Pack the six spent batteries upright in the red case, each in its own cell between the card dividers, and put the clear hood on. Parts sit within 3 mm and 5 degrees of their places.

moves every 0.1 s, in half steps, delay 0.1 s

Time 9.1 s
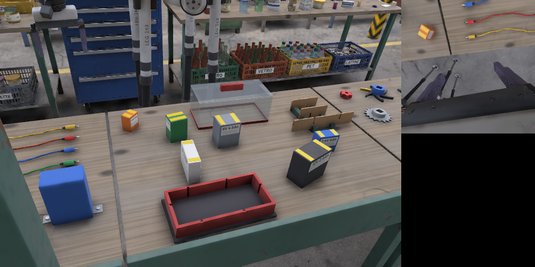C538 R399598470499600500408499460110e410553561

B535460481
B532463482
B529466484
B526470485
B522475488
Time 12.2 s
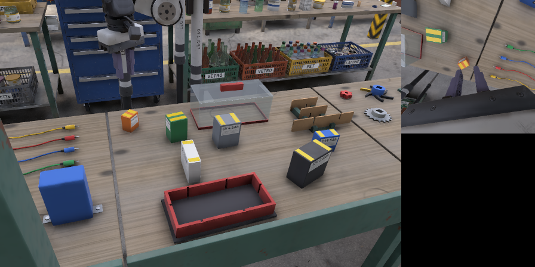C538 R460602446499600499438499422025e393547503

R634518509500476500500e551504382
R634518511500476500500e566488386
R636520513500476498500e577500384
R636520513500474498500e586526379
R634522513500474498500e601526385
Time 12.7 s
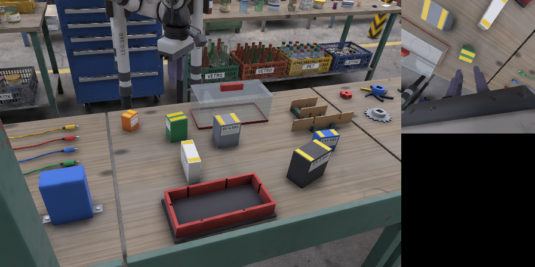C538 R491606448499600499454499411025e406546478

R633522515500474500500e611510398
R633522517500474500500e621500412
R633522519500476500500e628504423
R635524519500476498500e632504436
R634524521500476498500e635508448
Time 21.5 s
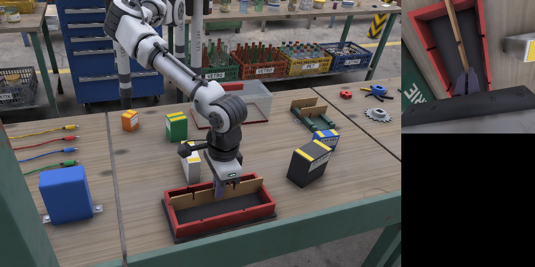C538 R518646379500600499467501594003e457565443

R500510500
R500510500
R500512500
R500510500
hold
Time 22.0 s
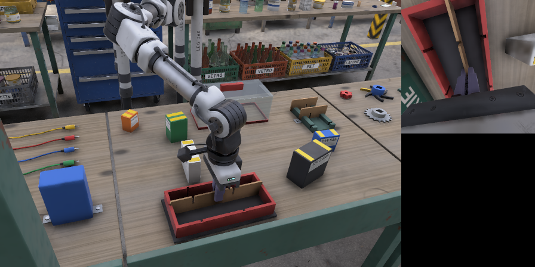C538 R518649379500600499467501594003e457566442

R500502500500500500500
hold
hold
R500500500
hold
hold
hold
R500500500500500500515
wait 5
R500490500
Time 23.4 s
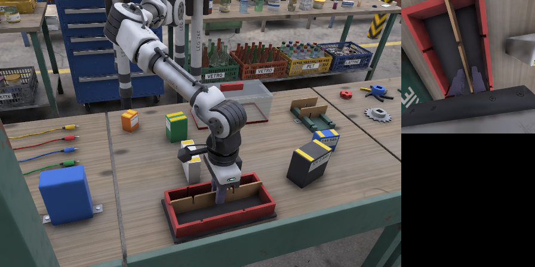C538 R518649379500600499467501594018e457567442

R502464500500498500500
R510438514500488500508
R532426547500464500500e490452511
R552428578500442500500e492446513
R565442596500428500500e496454512
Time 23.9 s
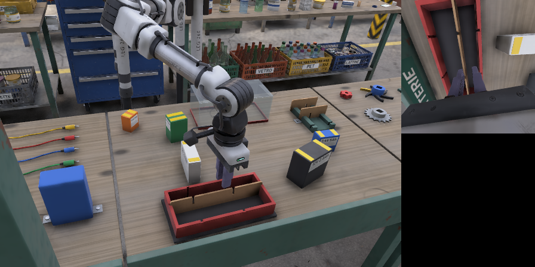C538 R522637385500600499452501588025e456561444

R568456603502422500500e503466508
R572468605502420500500e512476504
R572474605502420500500e518484501
R572480605502420500500e522490499
R572484603502422500500e533494497
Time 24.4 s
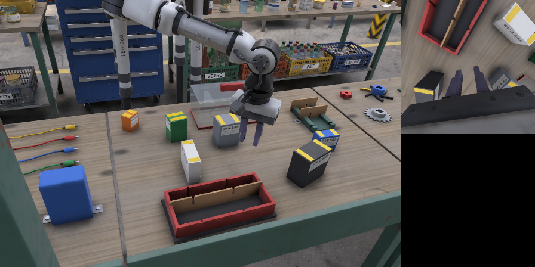C538 R540627411500600499407500537026e457552446

R572486603502422500500e539496495
R570488603502422500500e545500494
R570492605500420498500e551502495
R572494605500420498500e557506494
R572496603500420500500e567508495
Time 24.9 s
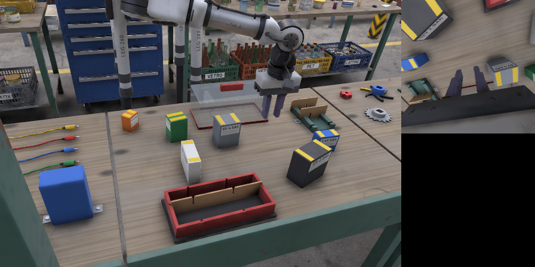C538 R558624438500600499406500467026e468551445

R570498603502422500500e575514496
R570502603502422500500e579514501
R570504603500422500500e586512506
R572508603500420500500e591514511
R572512603500420498500e593520515
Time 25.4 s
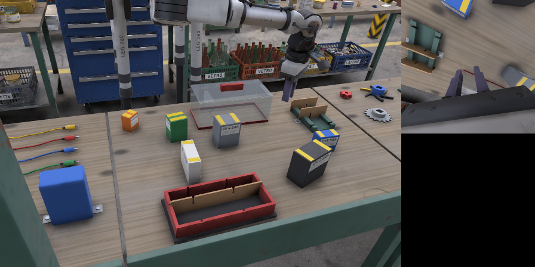C538 R577624465500600499450499414026e487553445

R572516603502420498500e594526519
R570522603500422500500e597528526
R567532598500426500500e595528531
R557542585500436500500
R539544556500456498500
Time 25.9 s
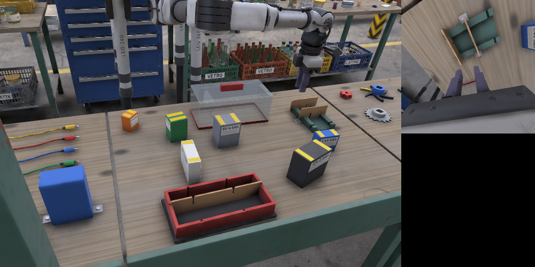C538 R595630491500600499516499401026e512560451

R520538529500478498500
R507522509500492498500
R502506502
R500500500500500500500
hold
R500508500
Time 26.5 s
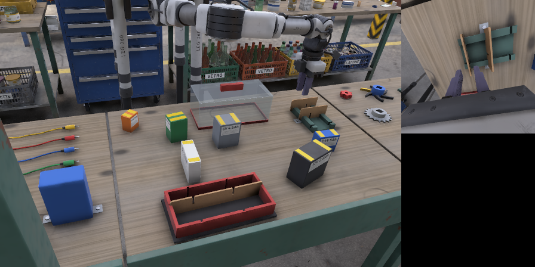C538 R598636497501600499531499405026e520565454

R502526498e502506498
R502542498
R502550500
R500548500
R500534500
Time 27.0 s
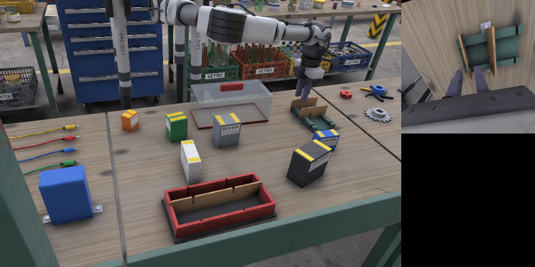C538 R599645497500600499531499405026e521570454

R500524500500502500474
hold
R500506500
hold
R500500500
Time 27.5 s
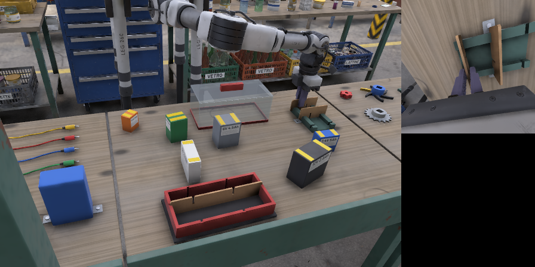C538 R599649497500600499530499405003e522572454

hold
hold
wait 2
R500472500e496480499
R500442498500498498500e492462499
R492408485502494500500e477450493
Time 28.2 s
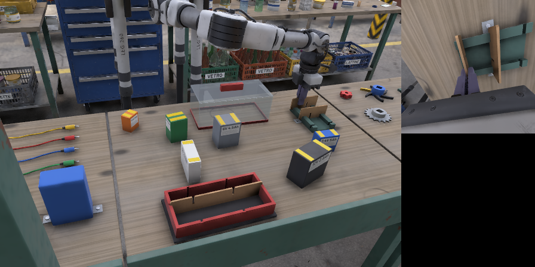C538 R599646497501600499531499405003e521571454

R482394467502488500500e461448487
R466398439500478500500e441452478
R451418414500468500500e423464471
R442442397500462502500e412480467
R437458390500458502500e409494469
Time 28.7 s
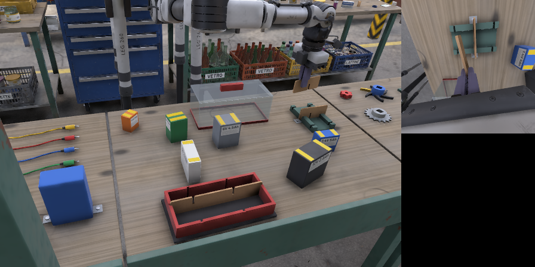C538 R591622483501600500548499412003e509559449

R435472386500456500500e409500473
R434482384500456500500e410506477
R434490382500456500500e417506484
R434496382500456500500e421508489
R434500382500456500500
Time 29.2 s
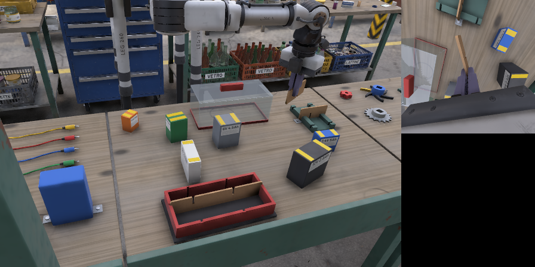C538 R574616453501600500577500436003e486559443

R434504384500454502500
R434508384498454502500e444516496
R434512384498454500500e448514499
R434514382498456500500e456516500
R434520382500456500500e464518501
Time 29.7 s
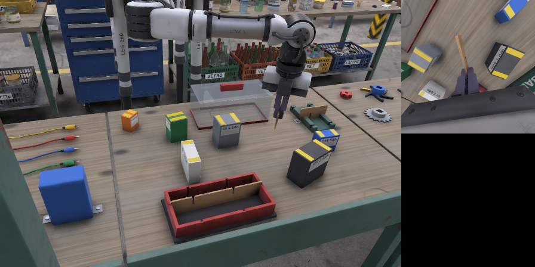C538 R557618423500600500596500471003e470563441

R436522384498456500500
R436524384498456500500
R437528386498456500500
R437534386498456500500e500520498
R440540393498458500500e506520499
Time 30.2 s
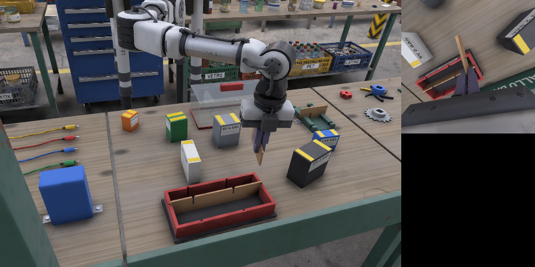C538 R540624393499600500600501509003e464569441

R447542404498464500500e514526498
R465544434498474500500e512526500
R483540463498484500500
R496526485
hold
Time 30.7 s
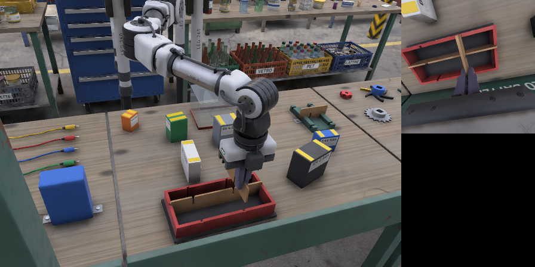C538 R530635375500600499594501533003e467575440

hold
hold
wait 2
R500502502
R498506502
R498510502
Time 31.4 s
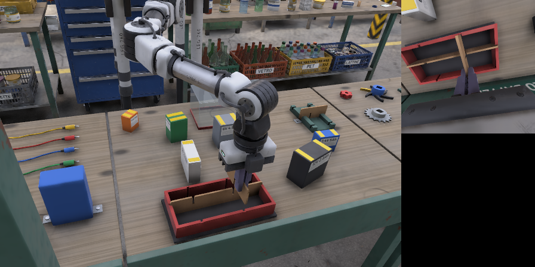C538 R530635375500600499594501533003e467575440

R498512500
R500512500
R500512500
R500512500
R500512500
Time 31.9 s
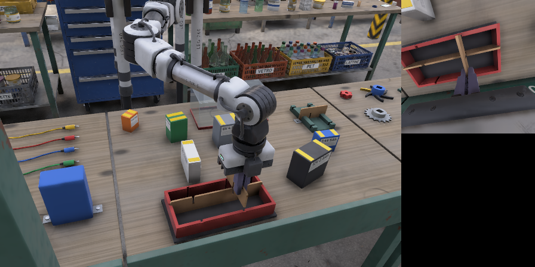C538 R530638375500600499594501533003e467577440

R500512500
R500512500
R500510500
R500510500
R500510500
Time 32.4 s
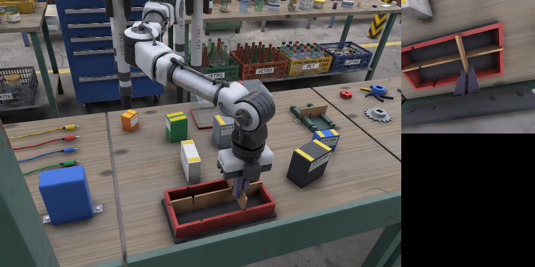C538 R530641375500600499594501533003e467579440

R500512500
R500512500500500498500
R500512500
R500512500
R500512500
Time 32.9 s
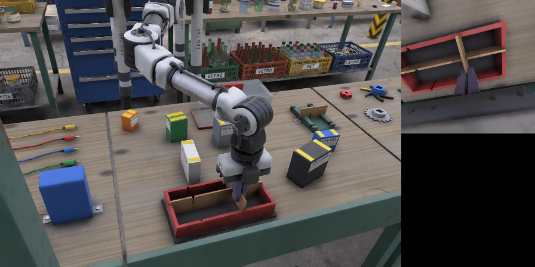C538 R530644375500600499594500533003e466580440

R500512500
R500510500
R500510500
R500512500
R500512500e500498500
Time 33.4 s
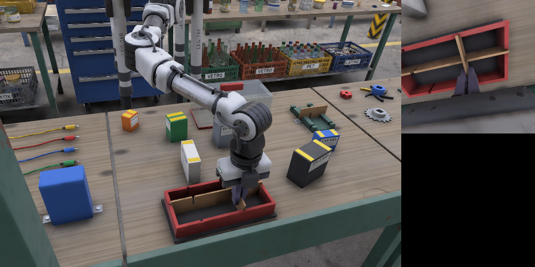C538 R530648375500600499594500533003e467583440

R500512500
R500508500
hold
hold
R500504500500500500515
hold
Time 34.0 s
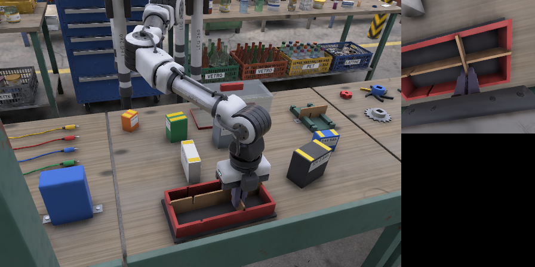C538 R530649375500600499594500533003e467582440

hold
hold
R500494500
R500470500
R505444505500502500508
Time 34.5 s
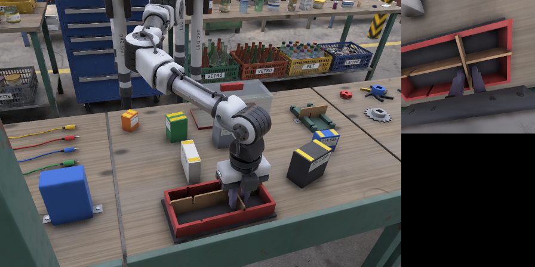C538 R530648375500600499594500533018e467582440

R524424530500514500500
R546420561500526500500
R565432586500536500500e498456500
R575450599502540502500e508464501
R580468606502544500500e518476499
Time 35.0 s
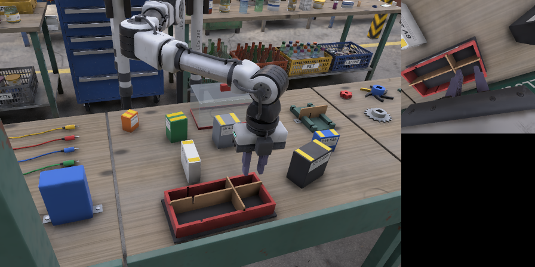C538 R540631388500600498599500514026e465574440

R583476611502544500500e526482500
R581482610502546500500e535488499
R583486611502546500500e542488500
R584490609502546500500e550488501
R584494609502546500500e560490502
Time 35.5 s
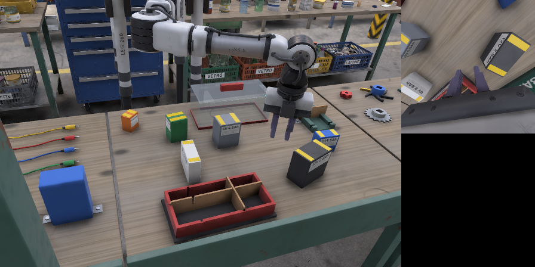C538 R561626416500600499597500475026e472569440

R583498611502546500500e564492505
R581500610500546500500e570492508
R582502608500548500500e577498511
R584504609500548500500e583500516
R584508609500546500500e586502520
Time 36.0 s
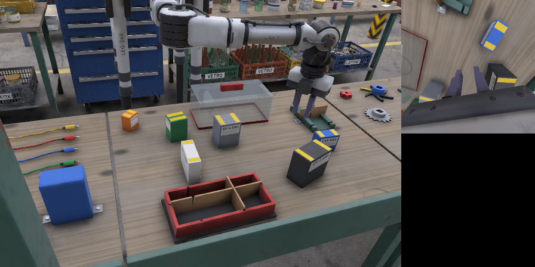C538 R582625445500600499578500438026e490567442

R583512611500546500500e589502527
R584516609500546498500e592502533
R582520606500546498500e593506539
R577524602500542500500e587512542
R570528593500538500500e584514546
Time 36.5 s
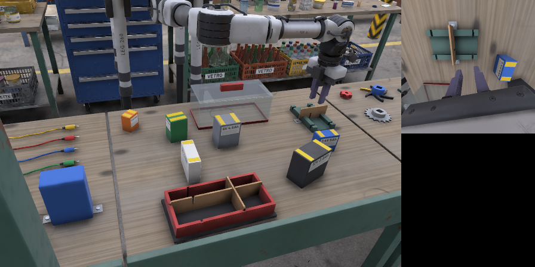C538 R604629473500600499547499412026e513567450

R551532568500528498500e558514534
R531532541500518498500
R514520518
R505508505500504500500
hold
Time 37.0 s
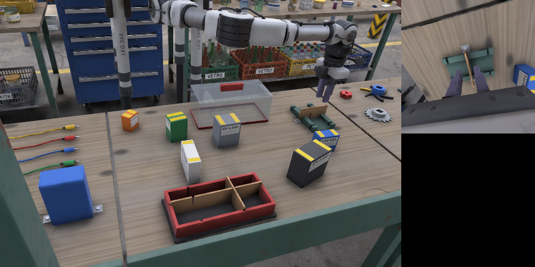C538 R613636486501600499531499405026e527571458

hold
R498522500
R498544500
R498554500502498500500
R500550500
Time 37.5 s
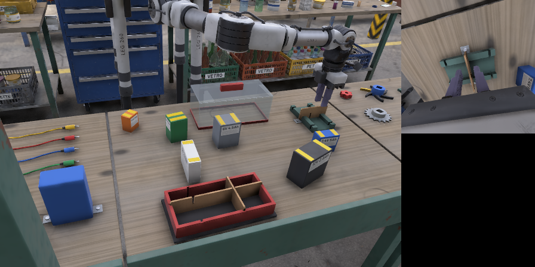C538 R613642486500600499530499405026e527573458

R500540500e500516500
R500530500500500500474
R500516500
R500508500
hold
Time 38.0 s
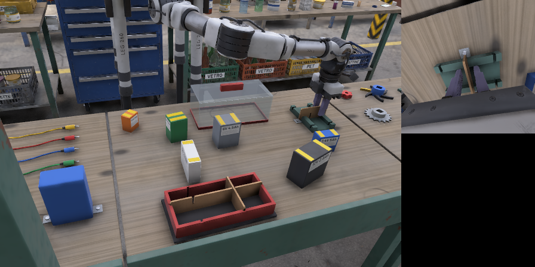C538 R613650486500600500531500405022e528578458

hold
hold
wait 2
R500474500
R495446495500502500500
R476426472500512500500e467456479
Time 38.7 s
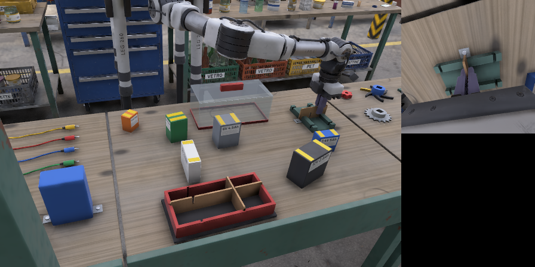C538 R613648486500600500531500405003e528577458

R451424445500520500500
R430434422500528500500
R418448410500534500500e407468455
R412460405500536502500e403470460
R411466403500536502500e400476466
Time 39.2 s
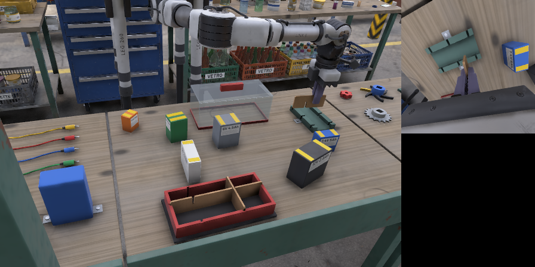C538 R598630469501600500509500400003e506566447

R411474403500536502500e401484472
R411476401500538500500e402486478
R411480401500538500500e405488485
R409482400500538500500e406486491
R409486400500536502500e414488496
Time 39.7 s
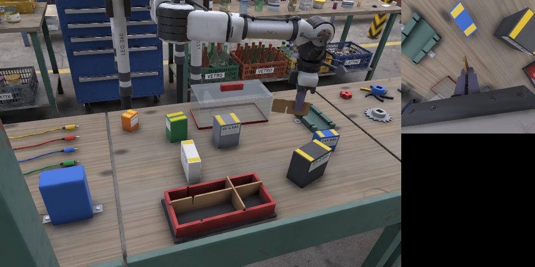C538 R577624446501600499479500402003e486563442

R409488398500538502500e421494499
R409490398500538500500e427496502
R409494400500538500500e433496505
R409496400500538500500e436498507
R409498400500538502500e449500507
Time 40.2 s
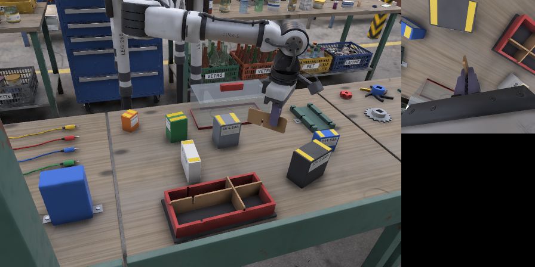C538 R554621420501600500448500415003e465561442

R409502398500536502500e454504508
R409504398500536500500e461508507
R409508398498538500500e467512505
R409510398498538500500e477512503
R409518400500538502500e490516501
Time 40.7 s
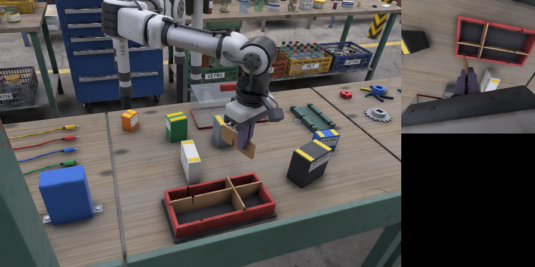C538 R530621393501600500423500436003e454563443

R411524403500536502500e500518498
R418538410498534502500e509526493
R430546422498528500500e513528494
R455552447498518500500
R480546473498510500500
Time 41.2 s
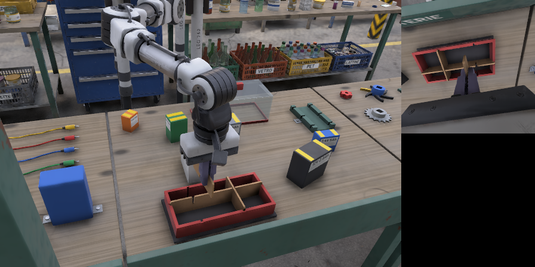C538 R508629370500600500407500463003e454569442

R495530491
hold
hold
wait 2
R502504502
R501508504502500502500
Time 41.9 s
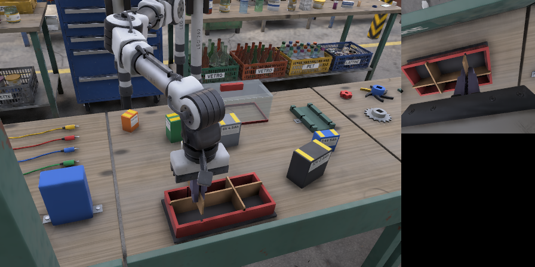C538 R505635366500600499406500467003e455572442

R501512504
R502512500
R500512500
R500512500
R500512500
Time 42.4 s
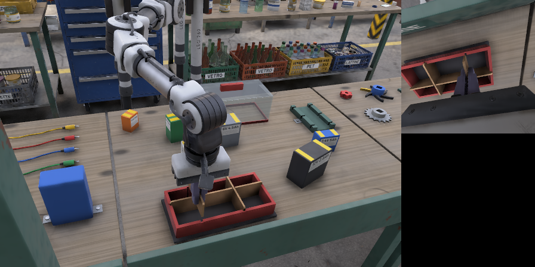C538 R506638367499600500406499467003e456574442

R500512500
R500510500
R500510500
R500512500
R500514500
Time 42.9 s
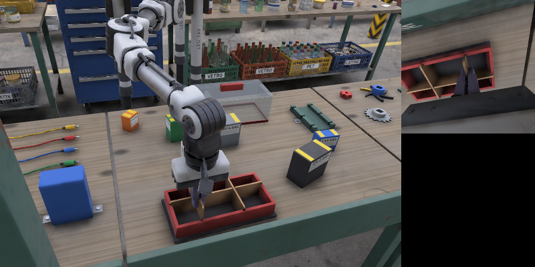C538 R506641367499600500406499467003e456575442

R500514500
R500510500
R500510500
R500512500
R500512500
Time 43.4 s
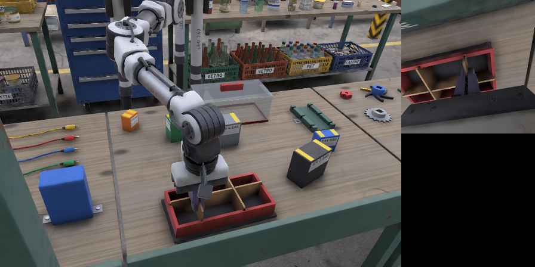C538 R506644367499600500406499467003e456577442

R502510500
R500510500
R500512500
R500514500
R500512500
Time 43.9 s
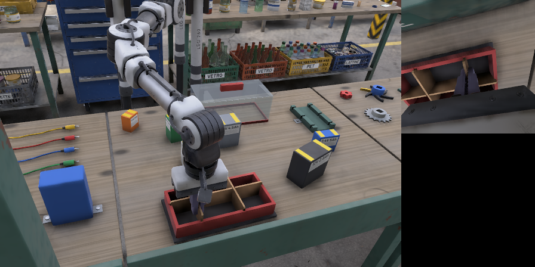C538 R506647367499600500406499467003e456579442

R500512500
R500510500e500496502
hold
R500502500
hold
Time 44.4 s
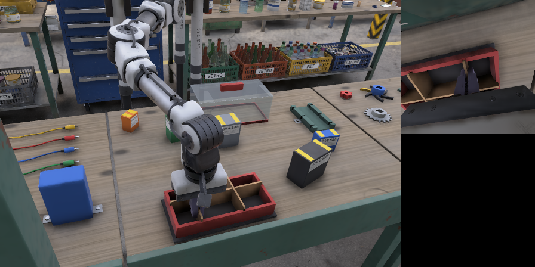C538 R506650367499600500406499467003e456579442

hold
R500502500500500500515
hold
hold
hold
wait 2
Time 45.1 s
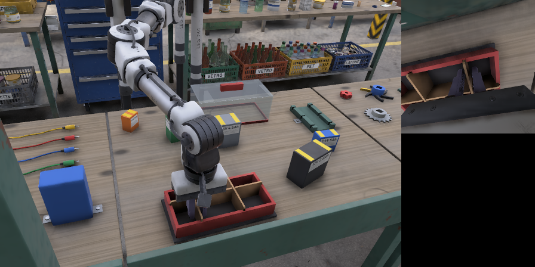C538 R506650367499600500406499467018e456579442

R500488500
R500462502
R497438520500498500540
R488428557500498500540
R479430592500496500540e403446533
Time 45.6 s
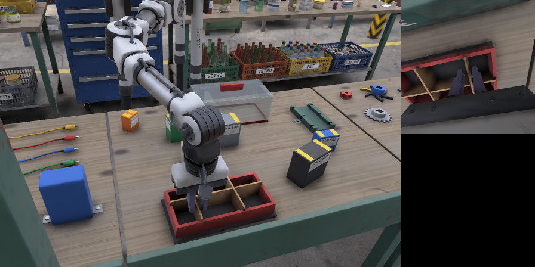C538 R506643368499600500406499467018e454576442

R473442617500496498540e393446544
R474456630502494498540e398456550
R473466636502494500540e405462555
R473472638502494500500e415468557
R471478637502494500500e419474561
